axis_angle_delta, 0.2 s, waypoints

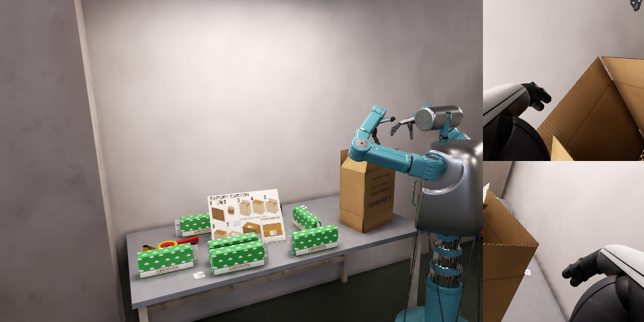R 384 -422 1274, 10 30 -95, 94 28 19, 96, tips 15 -12 123, 24 106 124, 6 106 125. L 417 6 1291, 2 -21 -98, -80 59 -14, 96, tips 15 36 107, 21 -129 107, 4 -130 108. Base. Camera -322 1837 1607, 68 -70 -21, -73 -69 -5

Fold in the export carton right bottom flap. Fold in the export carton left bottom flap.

right position: 0.9 0.9 -1.0; rotation: -0.11 -0.41 0.91 6.1; gripper: 9.6; thumb: 0.0 0.0 0.1; index: 0.0 0.0 0.0; middle: 0.0 0.0 0.0
left position: 1.0 0.1 -0.6; rotation: 0.20 -0.23 -0.95 8.9; thumb: 0.0 0.0 0.0; index: 0.0 0.0 0.0; middle: 0.0 0.0 0.0
